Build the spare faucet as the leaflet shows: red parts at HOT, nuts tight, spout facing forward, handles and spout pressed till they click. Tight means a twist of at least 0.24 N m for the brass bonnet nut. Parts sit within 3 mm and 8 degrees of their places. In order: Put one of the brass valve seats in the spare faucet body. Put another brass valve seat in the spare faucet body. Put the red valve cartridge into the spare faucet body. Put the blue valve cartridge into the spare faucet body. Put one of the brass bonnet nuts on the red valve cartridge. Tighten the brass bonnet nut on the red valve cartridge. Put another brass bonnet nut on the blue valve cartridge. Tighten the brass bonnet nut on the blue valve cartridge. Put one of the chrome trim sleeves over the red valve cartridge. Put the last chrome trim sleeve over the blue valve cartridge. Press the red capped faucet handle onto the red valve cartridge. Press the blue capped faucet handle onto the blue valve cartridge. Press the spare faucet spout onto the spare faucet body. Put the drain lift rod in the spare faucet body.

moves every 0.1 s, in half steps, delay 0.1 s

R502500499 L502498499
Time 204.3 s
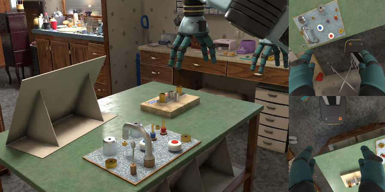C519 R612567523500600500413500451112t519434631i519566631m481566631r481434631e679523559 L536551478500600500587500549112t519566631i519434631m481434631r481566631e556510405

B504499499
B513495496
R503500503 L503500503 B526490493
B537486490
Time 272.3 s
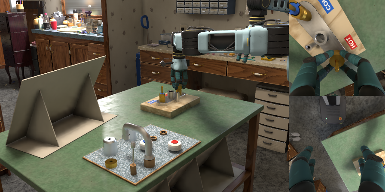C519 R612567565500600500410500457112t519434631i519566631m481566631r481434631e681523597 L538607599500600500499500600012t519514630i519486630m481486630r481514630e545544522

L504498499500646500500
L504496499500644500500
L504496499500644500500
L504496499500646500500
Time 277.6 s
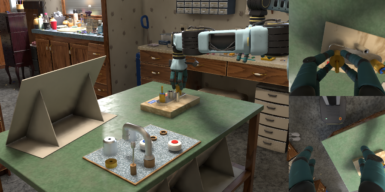C519 R612568565500600500410500457112t519434631i519566631m481566631r481434631e681523597 L538607598500600500457500410013t519515630i519486630m481484631r481516631e545544522

L502496499502508500500i500513495m500513494
L504496499500550500500m500514494
L502496499500596500500r500486494
L502498499500630500500t499493497i500513494
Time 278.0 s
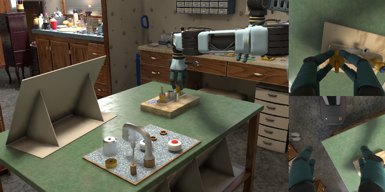C519 R612567565500600500410500457112t519434631i519566631m481566631r481434631e681523597 L538607598500600500449500414009t519512630i519487630m481484631r481514631e545544522

L502498499500642500500i500514494m500515494r500485494
L504496499500644502500
L504496499500644502500t499493497
L504496499500644500500
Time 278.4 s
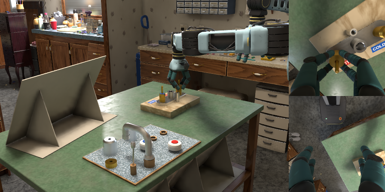C519 R612567565500600500410500457112t519434631i519566631m481566631r481434631e681523597 L538607598500600500402500479009t519512630i519487630m481485631r481514631e545544522

L504496499500646500500
L504496499500646500500
L504496499500646500500
L504496499500644500500
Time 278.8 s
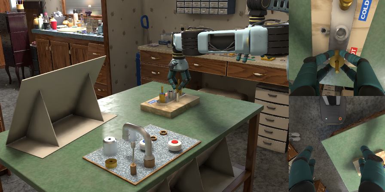C519 R612568565500600500410500457112t519434631i519566631m481566631r481434631e681523597 L538607598500600500422500562009t519512630i519487630m481485631r481514631e545544522

L504496499500644500500
L505496497500644500500
L505496497500646502500
L505496497500646502500
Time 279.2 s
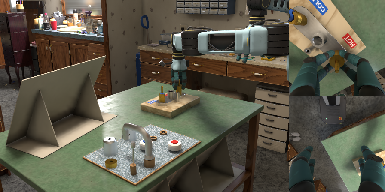C519 R612568565500600500410500457112t519434631i519566631m481566631r481434631e681523597 L538607599500600500510500600009t519512630i519487630m481485630r481514631e545544522

L505496497500644500500
L505496497500644500500
L505496497500644500500e502496507
L505496497500646500500
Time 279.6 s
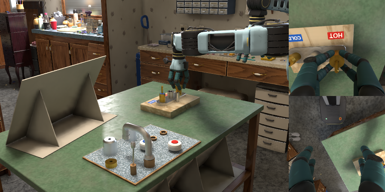C519 R612568565500600500410500457112t519434631i519566631m481566631r481434631e681523597 L538607599500600500577500564009t519512630i519487630m481485631r481514631e545544522

L505496497500646500500
L505496497500646500500
L505496497500644500500
L503496497500644500500
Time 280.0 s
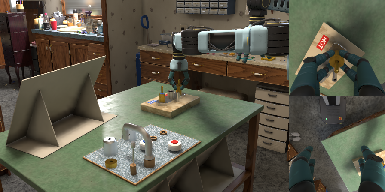C519 R612568565500600500410500457112t519434631i519566631m481566631r481434631e681523597 L538608599500600500598500481009t519512630i519487630m481485631r481514631e545543522

L503496497500638500500m500514494
L503496497500608500500t499497498i500508496m500510496r500490496
L503496497500568500500t499504500i500499499m500500499r500500499
L503496497500534500500t499509501i500492500m500494500r500507500
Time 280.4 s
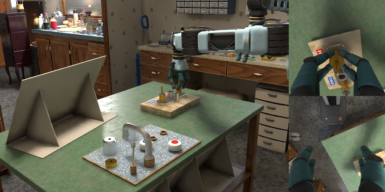C519 R612568565500600500410500457112t519434631i519566631m481566631r481434631e681523597 L538608599500600501553500415009t519512630i519487630m481484631r481514631e545543522

Lt500509501i500491501m500494500r500508500
Lt500508501i500492501m500494500r500507500
Lt500503501i500496501m500497501r500503501
Li500499500m500499500
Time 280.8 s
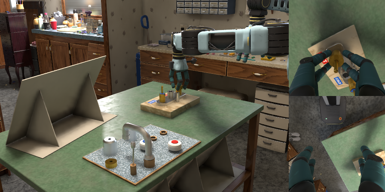C519 R612567565500600500410500457112t519434631i519566631m481566631r481434631e681523597 L538607598500600501539500408027t519522631i519479631m481478631r481522631e545543522

L502500500500492502500t500499500
L502500499500454502500m500501500
L502498499500408500500
L504498499500378500500
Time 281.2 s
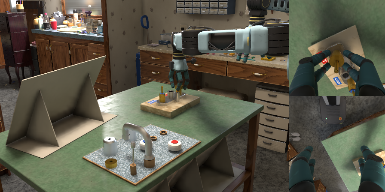C519 R612568565500600500410500457112t519434631i519566631m481566631r481434631e681523597 L538608598500600500553500415028t519522631i519478631m481478631r481523631e545544522

L504498499500366500500
L502498499500364502500e504496507
L502498499501364502500
L502498499501364502500
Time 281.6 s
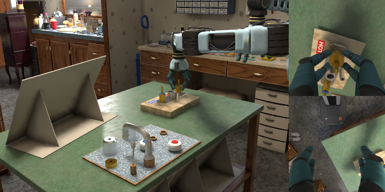C519 R612567565500600500410500457112t519434631i519566631m481566631r481434631e681523597 L538608599500600500595500470028t519522631i519478631m481478631r481522631e545544523

L502498499502364500500
L502498499502364500500
L502498499500364500500
L504498499500364500500
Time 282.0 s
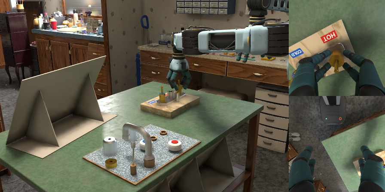C519 R612567565500600500410500457112t519434631i519566631m481566631r481434631e681523597 L538607599500600500581500559028t519522631i519478631m481478631r481522631e545543522

L504498499500364500500
L502498499502364500500
L502498499501364502500
L502500499500364500500
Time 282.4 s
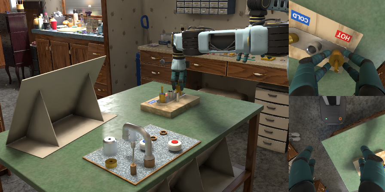C519 R612567565500600500410500457112t519434631i519566631m481566631r481434631e681523597 L538607599500600500520500598028t519522631i519478631m481478631r481522631e545544522

L504500499500364500500e504496507
L504498499500364500500
L502496499500364500500
L502496499500364500500
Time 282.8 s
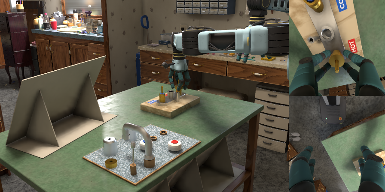C519 R612568565500600500410500457112t519434631i519566631m481566631r481434631e681523597 L538608599500600500441500581028t519522631i519478631m481478631r481522631e545543523

L502498499500364500500
L502498499500364502500
L502498499500370502500t500494500i500505500m500506500r500493499
L502498499502398500500t500496499i500504499m500504499r500495498
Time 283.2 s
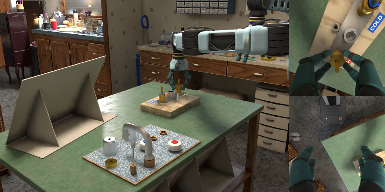C519 R612567565500600500410500457112t519434631i519566631m481566631r481434631e681523597 L538608599500600500401500511028t519522631i519478631m481478631r481522631e545544523

L503498497502434500500t500489496i500517494m500517494r500482493
L503498497500468500500t500496500i500504500m500505500r500496500
Lt500503501i500497501m500499501r500504501
Lt500493498i500512496m500512496r500489496
